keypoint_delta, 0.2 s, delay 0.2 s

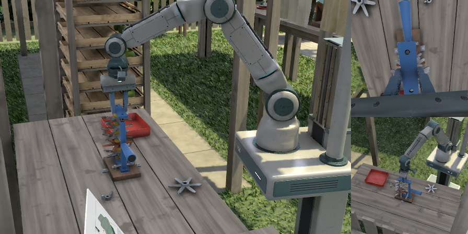R -190 554 1432, 0 100 1, -94 0 -35, 32. Camera 791, 0 38 93, 100 -1 0

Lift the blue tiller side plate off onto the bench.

R475480475491499497510499504
